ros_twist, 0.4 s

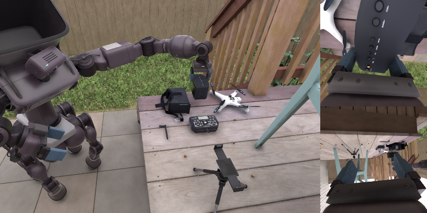R 651 -160 973, 41 65 -64, -88 47 -8, 94. L 792 605 924, 2 -2 -100, -77 -63 0, 83. Camera 1159 -308 1483, -44 64 -63, 81 59 2

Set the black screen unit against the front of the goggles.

right_twist: {linear: {x: 0.000, y: 0.000, z: 0.000}, angular: {x: 0.00, y: 0.00, z: 0.00}}
right_gripper: {position: 0.094}
left_twist: {linear: {x: -0.029, y: -0.046, z: -0.033}, angular: {x: -0.09, y: -0.05, z: 0.03}}
left_gripper: {position: 0.073}
